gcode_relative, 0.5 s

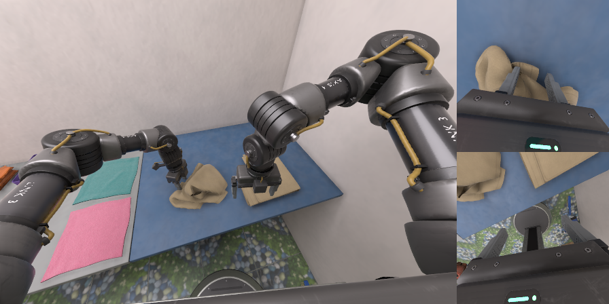R 372 -104 237, 0 0 -100, 0 -100 0, 110. L 568 195 30, 0 0 -100, 97 -26 0, 52. Base. Camera 131 -6 682, 70 -5 -72, -7 -100 0

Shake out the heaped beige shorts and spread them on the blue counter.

T2 G91 G1 X-0.3 Y-0.4 Z-9.7
